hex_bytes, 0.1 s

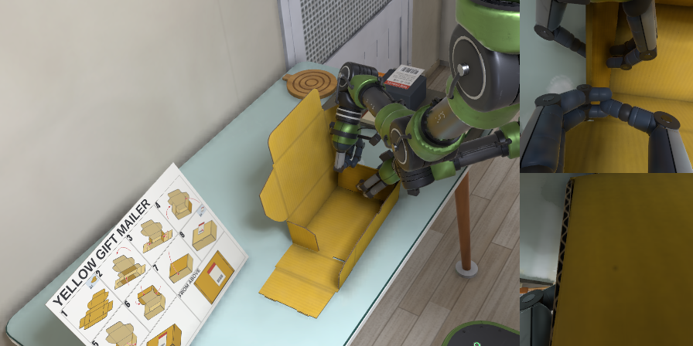R 119 1079 1173, -60 70 39, -56 -2 -83, 21, tips 0 -20 129, 12 19 131, -12 17 130. L 79 1025 1180, 1 100 8, -55 7 -83, 0, tips 0 1 124, 12 -3 128, -12 -3 128. Base. Camera 1114, -9 65 76, 99 14 0

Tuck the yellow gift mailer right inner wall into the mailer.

7F97ED7F6800800800FD88008507D98007C07E68007CB7E5800800800800800800FFF8008228148007D68148007D6814800800800
